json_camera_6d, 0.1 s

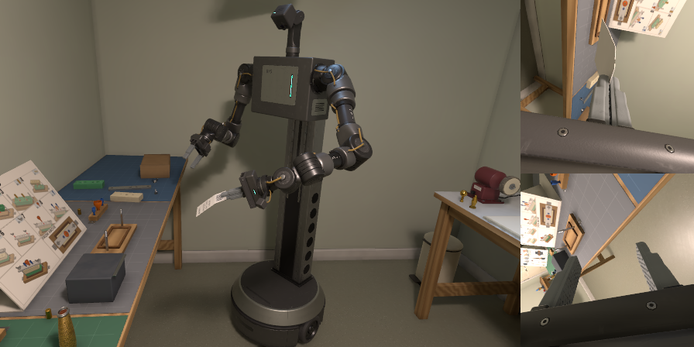R -326 -56 1476, -48 80 -37, 25 53 81, 67. L -115 73 1049, -94 24 24, -32 -89 -34, 0. Base. Camera 596, 6 -95 -31
{"right": {"position": [-0.326, -0.056, 1.476], "rotation": [-0.842, -0.297, 0.451, 0.250, 0.526, 0.813], "gripper": 0.067}, "left": {"position": [-0.115, 0.073, 1.049], "rotation": [-0.131, 0.393, -0.910, -0.317, -0.886, -0.337], "gripper": 0.000}, "base": [0.000, 0.000, 0.000]}

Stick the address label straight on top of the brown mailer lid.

{"right": {"position": [-0.326, -0.056, 1.475], "rotation": [-0.842, -0.297, 0.451, 0.250, 0.526, 0.813], "gripper": 0.067}, "left": {"position": [-0.115, 0.074, 1.049], "rotation": [-0.130, 0.392, -0.911, -0.318, -0.886, -0.336], "gripper": 0.001}, "base": [-0.057, 0.000, 0.000]}
